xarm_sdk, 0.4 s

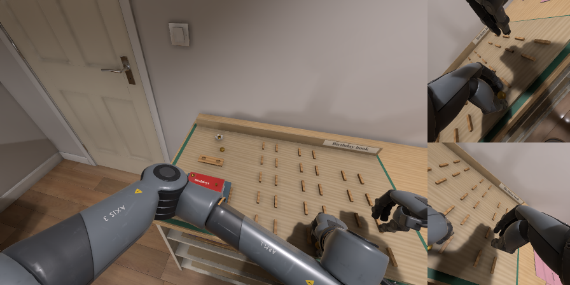R 339 -413 109, -2 0 -100, 95 -31 -2, 14, tips 17 32 124, 25 62 124, 6 62 125, -13 40 66. L 308 -283 31, 0 1 -100, -88 48 0, 28, tips 17 -24 123, 26 -69 125, 6 -69 125, -13 -40 67. Base. Camera 133 2 558, 73 2 -68, 3 -100 0
right.set_servo_cartesian([339.1, -413.1, 109.0, -179.0, 0.3, 72.0])
right.set_gripper_position(121)
right.move_thumb(17.1, 31.8, 124.0)
right.move_index(24.8, 61.8, 124.4)
right.move_middle(5.6, 62.1, 125.1)
right.move_ring(-13.1, 40.3, 66.4)
left.set_servo_cartesian([307.5, -283.2, 31.1, 179.7, 0.3, -118.7])
left.set_gripper_position(248)
left.move_thumb(17.0, -24.2, 123.4)
left.move_index(25.5, -68.9, 124.6)
left.move_middle(5.6, -68.7, 125.0)
left.move_ring(-13.1, -40.1, 66.7)
base.move(0.0, 0.0, 0.0)

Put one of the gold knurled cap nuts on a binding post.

right.set_servo_cartesian([339.1, -412.9, 109.0, -179.1, 0.3, 72.0])
right.set_gripper_position(123)
right.move_thumb(17.0, 31.8, 124.1)
right.move_index(24.8, 62.0, 124.4)
right.move_middle(5.6, 62.0, 125.1)
right.move_ring(-13.1, 40.5, 67.0)
left.set_servo_cartesian([307.9, -282.8, 27.2, 179.7, 0.3, -118.7])
left.set_gripper_position(167)
left.move_thumb(17.0, -29.2, 123.4)
left.move_index(25.5, -63.8, 124.6)
left.move_middle(5.6, -62.5, 124.9)
left.move_ring(-13.3, -40.3, 66.4)
